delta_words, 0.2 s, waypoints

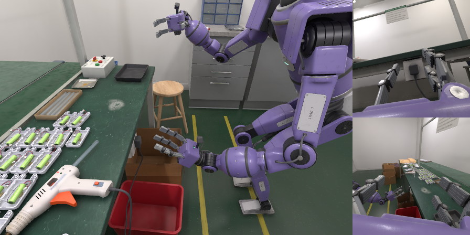R -34 170 1032, -28 7 -96, -94 19 29, 128. L -52 515 589, -87 -49 1, 2 -1 100, 68. Camera 1195, 1 56 83, 100 -2 0

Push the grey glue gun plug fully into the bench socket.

R right 0 L right 38 up 8 near 1 tipaway 0
